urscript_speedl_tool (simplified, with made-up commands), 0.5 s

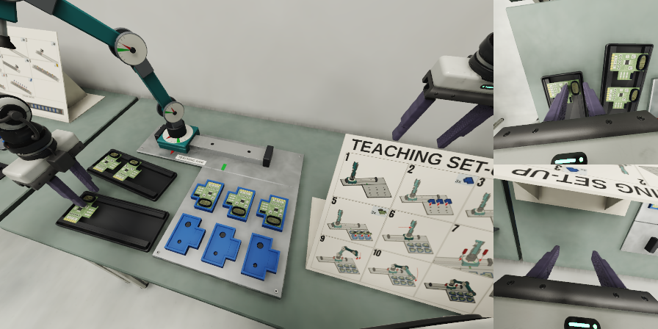R 373 304 345, 6 98 19, -96 0 28, 78. L -420 470 306, 0 100 0, 26 0 97, 36. Base. Head -7 49. Camera 504, 0 75 66, 100 0 0

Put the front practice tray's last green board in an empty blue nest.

right: speedl(in_tool([0.000, 0.000, 0.000, 0.00, 0.00, 0.00]), a=5)
right: rq_move(101)
left: speedl(in_tool([0.000, -0.001, -0.007, 0.00, 0.00, 0.00]), a=5)
left: rq_move(255)
set_base([0.000, 0.000, 0.000])
set_head([0.00, 0.00])
